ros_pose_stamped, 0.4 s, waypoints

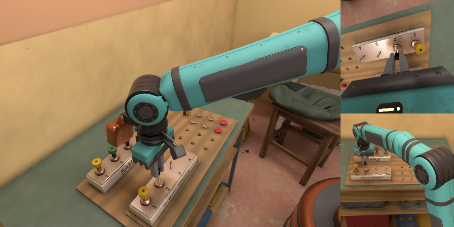R 803 210 834, 0 0 -100, 28 96 0, 12. Camera 646 530 1279, 27 -76 -59, -95 -30 -4
pose: {position: {x: 0.8026, y: 0.2103, z: 0.8335}, orientation: {x: -0.143, y: -0.990, z: 0.000, w: 0.001}}
gripper: {position: 0.0120}

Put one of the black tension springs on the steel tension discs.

pose: {position: {x: 0.8018, y: 0.2098, z: 0.8270}, orientation: {x: -0.143, y: -0.990, z: 0.000, w: 0.001}}
gripper: {position: 0.0087}
